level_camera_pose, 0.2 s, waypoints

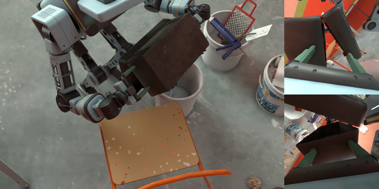R -22 1235 782, 61 12 78, -55 -65 52, 105. L 199 1352 1135, -63 -5 -77, -34 92 22, 103. Camera 1975, -1 87 49, 100 1 0
R494809446561512578445435552105 L550838534437495423466592522103

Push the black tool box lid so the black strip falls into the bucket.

R498808448560511580448430549105 L546835531433502426461584538105
